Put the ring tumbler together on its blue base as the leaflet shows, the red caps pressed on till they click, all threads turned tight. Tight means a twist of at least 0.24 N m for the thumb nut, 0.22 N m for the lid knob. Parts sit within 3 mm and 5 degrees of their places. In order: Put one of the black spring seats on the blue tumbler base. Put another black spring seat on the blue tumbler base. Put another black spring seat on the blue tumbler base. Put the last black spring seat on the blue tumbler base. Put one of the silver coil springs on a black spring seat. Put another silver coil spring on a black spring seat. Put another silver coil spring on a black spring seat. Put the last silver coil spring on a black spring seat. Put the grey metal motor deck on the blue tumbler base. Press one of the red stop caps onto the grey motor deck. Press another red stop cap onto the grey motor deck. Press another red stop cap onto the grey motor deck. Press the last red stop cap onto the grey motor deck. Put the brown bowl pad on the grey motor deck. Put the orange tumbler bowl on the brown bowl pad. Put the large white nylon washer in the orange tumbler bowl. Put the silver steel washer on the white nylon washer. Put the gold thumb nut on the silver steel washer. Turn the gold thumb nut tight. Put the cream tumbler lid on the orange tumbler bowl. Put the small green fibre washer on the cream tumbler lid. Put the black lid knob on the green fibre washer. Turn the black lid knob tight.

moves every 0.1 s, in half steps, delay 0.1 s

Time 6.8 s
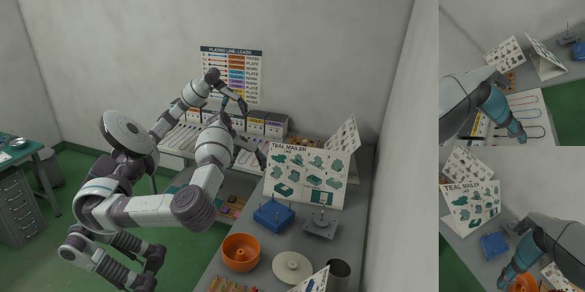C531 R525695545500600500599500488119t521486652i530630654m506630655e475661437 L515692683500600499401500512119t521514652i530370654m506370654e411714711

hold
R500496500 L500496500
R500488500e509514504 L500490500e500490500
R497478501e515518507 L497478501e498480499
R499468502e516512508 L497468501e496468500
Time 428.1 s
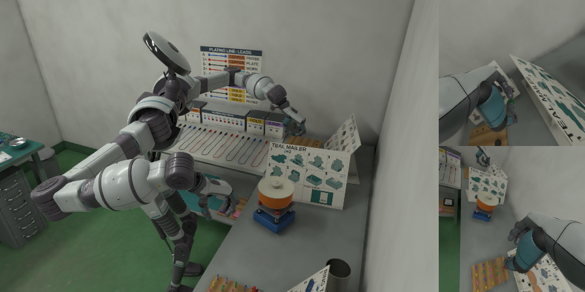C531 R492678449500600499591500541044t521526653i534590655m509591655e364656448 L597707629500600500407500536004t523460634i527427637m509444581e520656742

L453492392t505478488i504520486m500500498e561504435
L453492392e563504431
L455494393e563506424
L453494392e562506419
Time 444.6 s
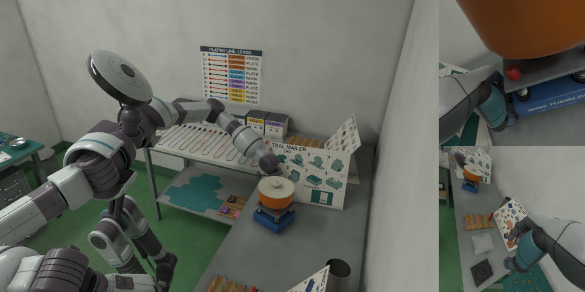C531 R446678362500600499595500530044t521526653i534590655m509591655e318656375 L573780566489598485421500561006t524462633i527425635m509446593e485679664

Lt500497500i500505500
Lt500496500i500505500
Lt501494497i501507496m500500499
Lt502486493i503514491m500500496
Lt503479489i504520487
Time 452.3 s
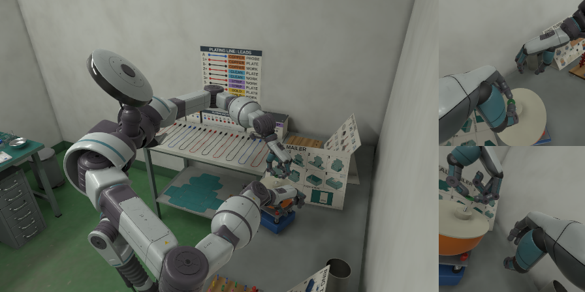C531 R568724501537591516584459536044t521526653i534590655m509591655e471670382 L561712544488598485421500561006t524461634i527427636m509444578e487658667

hold
hold
Lt502488494i502509495
hold
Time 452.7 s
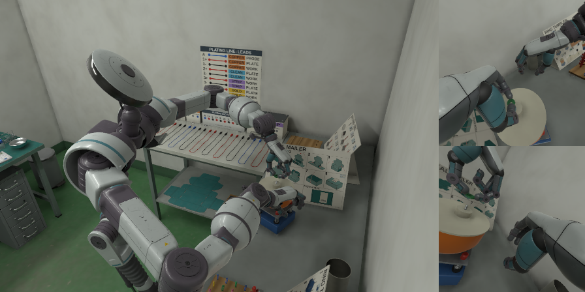C531 R569723501538591516584459536044t521526653i534590655m509591655e471671382 L561711544488598485421500561006t524461634i527427636m509444578e487658667

hold
L500512500
L501522498
L501528498
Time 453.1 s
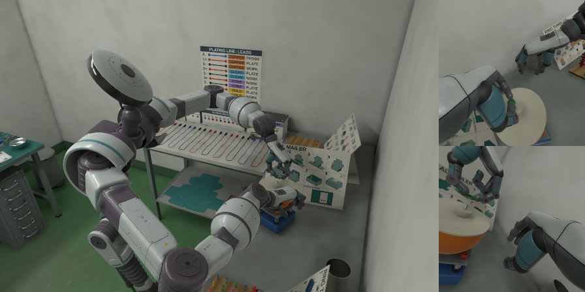C531 R569723501538591516584459536044t521526653i534590655m509591655e471671382 L561713544488598485421500561005t524461634i527427636m509444578e487659667

L501524498498498499500
L500516500
hold
L500500500
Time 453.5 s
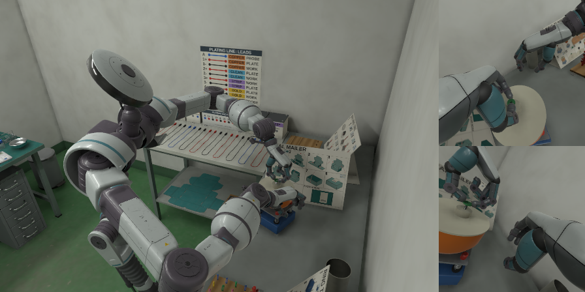C531 R569723501538591516584459536044t521526653i534590655m509591655e471671382 L561717544489598484420501560005t524461634i527427636m509444578e487660667

hold
hold
L500502500
L500506500
L500508500
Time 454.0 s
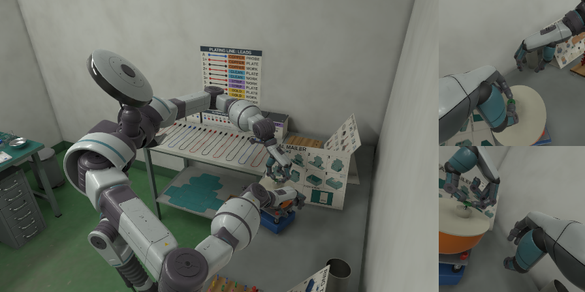C531 R569723501538591516584459536044t521526653i534590655m509591655e471671382 L561717544489598484420501561005t524461634i527427636m509444578e487661667

L500506500
L500506500
L500506500
hold
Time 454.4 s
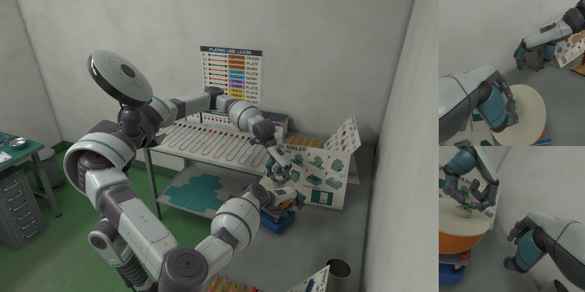C531 R569723501538591516584459536044t521526653i534590655m509591655e471671382 L561719544489598484420501561005t524461634i527427636m509444578e487661667

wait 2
L500504500
L500508500
L500510500e501496498
L500510500
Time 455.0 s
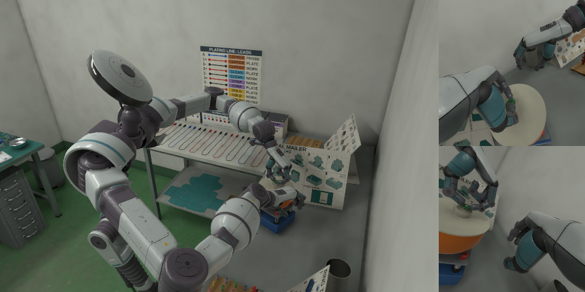C531 R569723501538591516584459536044t521526653i534590655m509591655e471671382 L561720544489598484420501561005t524461634i527427636m509444578e487661667

L500508500
L498510499
hold
L500502500t502488494i501511494
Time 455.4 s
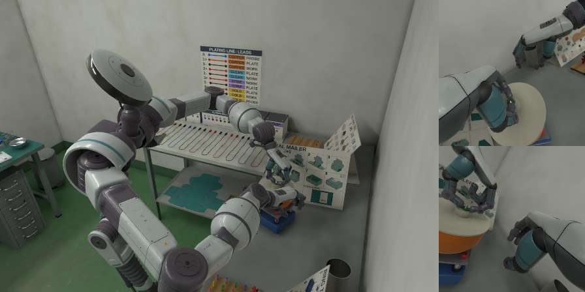C531 R569724501538591516584459536044t521526653i534590655m509591655e471670382 L561721544489598484420501560005t524461633i527427636m509444578e487661667

R500500500 Lt502486493i502513493
Lt503484492i503515492
Lt503481491i503517491
Lt503479489i504519489
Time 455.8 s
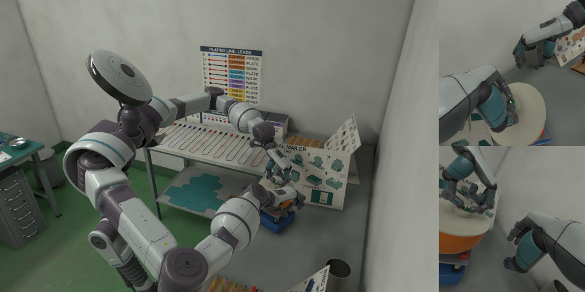C531 R569723501538591516584459536044t521526653i534590655m509591655e471670382 L561721544489598484420501561005t524461633i527427636m509444578e487661667

Lt502483492i503515492
Lt501494498i502505498
L500500500t500501500i501500500
Li500499500
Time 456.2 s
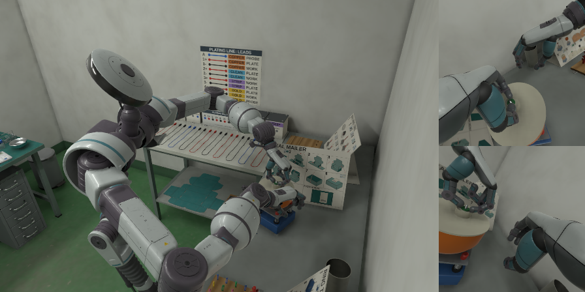C531 R569723501538591516584459536044t521526653i534590655m509591655e471670382 L561721544489598484420501560005t524461634i527427636m509444578e487661667

L500494500t500502500
L500478500t500502500i499498500
L500460500501498498500t500503500i499495500m500501504
L501436506503494499500t500504500i499493499m500501507
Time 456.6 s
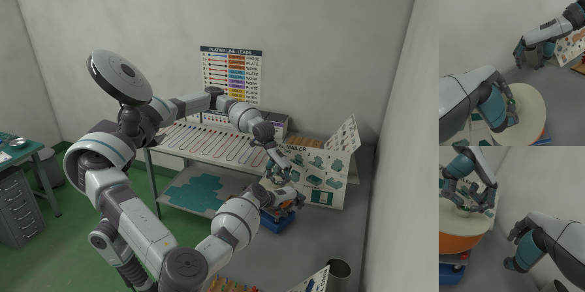C531 R569723501538591516584459536044t521526653i534590655m509591655e471670382 L561719544489598484420501560008t524463633i527425636m509444578e487660667

L503424507503490499500t500502500m500500507
L503446507i500497499m500500507
L501480503t500499500m500500507
Lm499501506
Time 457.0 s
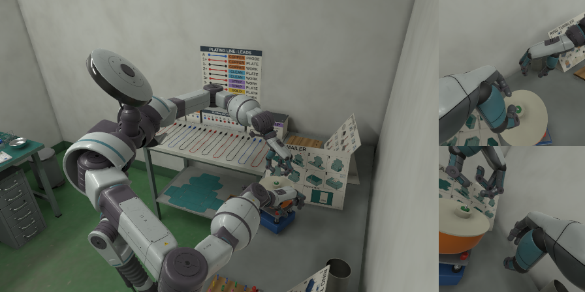C531 R569723501538591516584459536044t521526653i534590655m509591655e471670382 L561707545490598485418501557013t524465633i526419635m509445587e487657668

Lm499501505
hold
Lt500503505i499495507m500500506
Lt500516516i499481517m499494527
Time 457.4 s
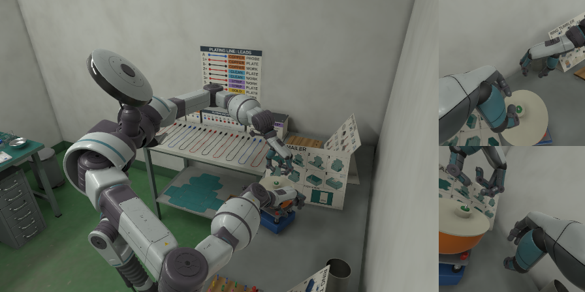C531 R569723501538591516584459536044t521526653i534590655m509591655e471670382 L562707545490598485418500557012t524465633i526419635m508446593e487657668

Lt500533520i503464519m499466553
Lt501542513i506461510m500438553
Lt499533504i504474502m501437534
Lt497518499i506491500m502458511
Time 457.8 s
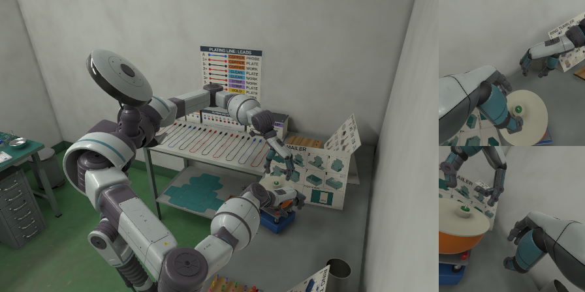C531 R569723501538591516584459536044t521526653i534590655m509591655e471670382 L562707545490598485418500557090t524502654i529378655m507403651e487657668

Lt497507498i504495499m501478501
hold
Li501497499
Lt500501500
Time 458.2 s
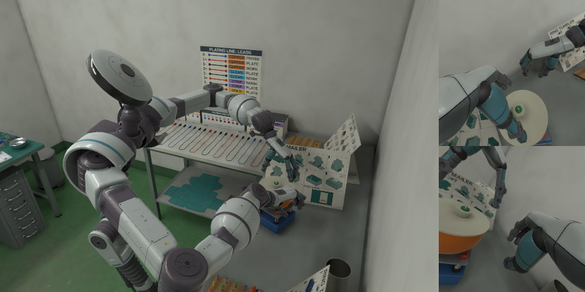C531 R569723501538591516584459536044t521526653i534590655m509591655e471670382 L562707545490598485418500557119t522513652i534370654m509371655e487657668

hold
hold
hold
R494484491499500502500 L502480501500496500500t500498501i500504501m500501500
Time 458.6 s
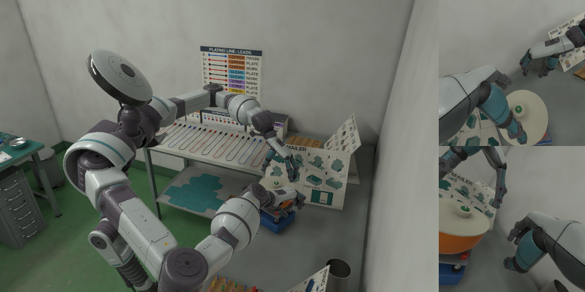C531 R569723501538591516584459536044t521526653i534590655m509591655e471670382 L562707545490598485418500557119t521514652i534370654m509370655e487657668

R484470480497500505500 L503458507502494501500t500495502i500508501m500505500
R472458463497502508500 L508438522503490499500t500492502i500510501m500508500e495472508
R459460450496502509500 L513438542503488499500t500490501i500510500m500510500
R447458435495504511500e450444451 L524456570503486499500t500489500i500510500m500511500
